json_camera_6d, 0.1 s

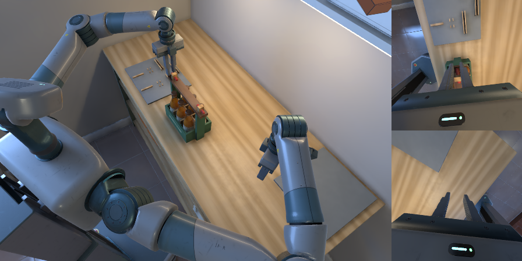R 238 139 842, -1 56 83, -58 67 -46, 42. L -117 -280 1148, 0 56 83, 85 -44 30, 19. Base. Camera 1034, 0 -56 -83
{"right": {"position": [0.238, 0.139, 0.842], "rotation": [0.813, 0.488, -0.318, -0.582, 0.673, -0.456], "gripper": 0.042}, "left": {"position": [-0.117, -0.280, 1.148], "rotation": [-0.530, -0.705, 0.471, 0.848, -0.438, 0.299], "gripper": 0.019}, "base": [0.000, 0.000, 0.000]}

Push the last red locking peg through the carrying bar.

{"right": {"position": [0.238, 0.139, 0.842], "rotation": [0.813, 0.488, -0.318, -0.582, 0.673, -0.456], "gripper": 0.042}, "left": {"position": [-0.118, -0.280, 1.147], "rotation": [-0.530, -0.705, 0.472, 0.848, -0.438, 0.299], "gripper": 0.024}, "base": [0.000, 0.000, 0.000]}
